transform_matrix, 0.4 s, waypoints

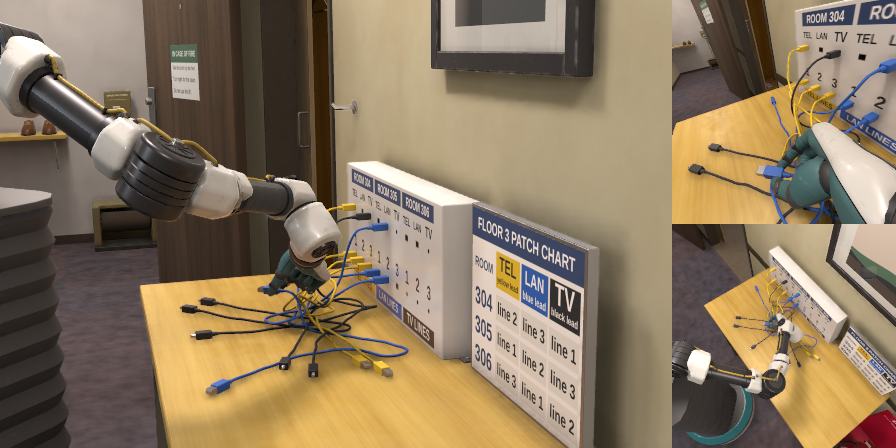R 393 -396 70, -1 68 -73, 100 0 -1, 3, tips 15 34 124, 16 59 125, 7 45 63, -10 43 56, -22 41 51. Base. Camera -933 -1306 496, 84 50 -19, 51 -86 -2
matrix: 0.003 1.000 -0.005 0.393 0.732 0.002 0.681 -0.396 0.681 -0.006 -0.732 0.070; gripper: 0.003; thumb: 0.015 0.034 0.124; index: 0.016 0.059 0.125; middle: 0.007 0.045 0.063; ring: -0.010 0.043 0.056; little: -0.022 0.041 0.051
base: 0.000 0.000 0.000

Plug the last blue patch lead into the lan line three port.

matrix: 0.334 0.889 0.314 0.422 0.636 -0.459 0.621 -0.416 0.696 -0.008 -0.718 0.073; gripper: 0.000; thumb: 0.016 0.048 0.119; index: 0.018 0.046 0.121; little: -0.021 0.041 0.051
